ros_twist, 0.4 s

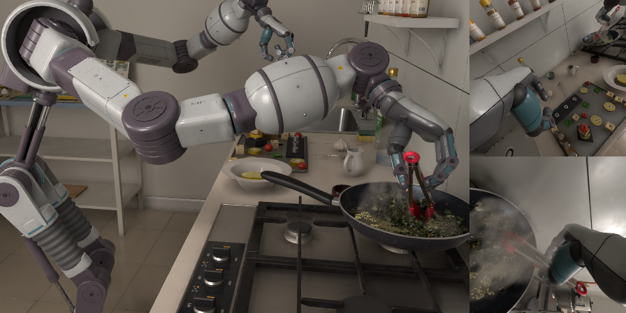R 815 -749 173, -25 -54 -80, 89 -45 3, 21, tips 26 33 153, 28 77 154, 6 71 151. L 740 103 294, -9 -15 -98, -82 57 -1, 7, tips 24 -38 133, 26 -78 135, 9 -54 93. Base. Camera 355 -1470 480, 14 94 -32, 99 -15 0

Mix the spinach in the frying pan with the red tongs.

right_twist: {linear: {x: -0.061, y: 0.114, z: 0.054}, angular: {x: 0.14, y: -0.08, z: 0.00}}
right_gripper: {position: 0.007}
right_thumb: {thumb_x: -0.004, thumb_y: -0.002, thumb_z: 0.000}
right_index: {index_x: 0.000, index_y: 0.000, index_z: 0.000}
right_middle: {middle_x: 0.000, middle_y: 0.000, middle_z: 0.000}
left_twist: {linear: {x: 0.000, y: 0.000, z: 0.000}, angular: {x: 0.00, y: 0.00, z: 0.00}}
left_gripper: {position: 0.007}
left_thumb: {thumb_x: 0.000, thumb_y: 0.000, thumb_z: 0.000}
left_index: {index_x: 0.000, index_y: 0.000, index_z: 0.000}
left_middle: {middle_x: 0.000, middle_y: 0.000, middle_z: 0.000}
cmd_vel: {linear: {x: 0.000, y: 0.000}, angular: {z: 0.000}}
